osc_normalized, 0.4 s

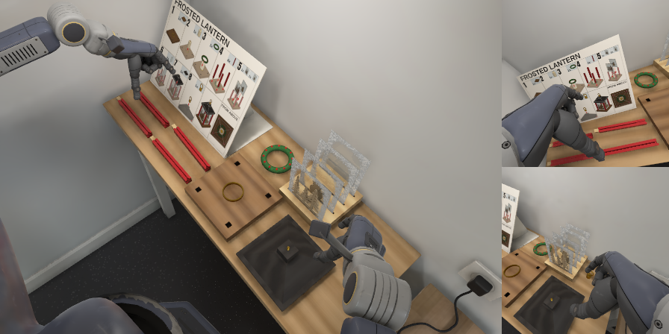R 450 -241 233, -1 42 -91, 100 2 0, 46, tips 15 5 125, 15 88 125, 6 44 75, -10 40 66, -22 39 60. L 495 331 243, 1 -26 -97, -100 -3 0, 72, tips 15 12 123, 16 -106 124, 6 -43 74, -10 -40 66, -21 -39 60. Base. Camera 138 -306 900, 42 36 -83, 67 -74 1

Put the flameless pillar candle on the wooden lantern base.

[0.060, -0.073, -0.086, 0.013, 0.002, -0.170, 0.04, 0.000, 0.000, 0.000, 0.000, 0.000, 0.000, 0.000, 0.000, 0.000, 0.000, 0.000, 0.000, 0.000, 0.000, 0.000, 0.003, 0.000, -0.001, 0.000, 0.000, 0.000, -0.49, 0.000, 0.000, 0.000, 0.000, 0.000, 0.000, 0.000, 0.000, 0.000, 0.000, 0.000, 0.000, 0.000, 0.000, 0.000, 0.000, 0.000, 0.000]
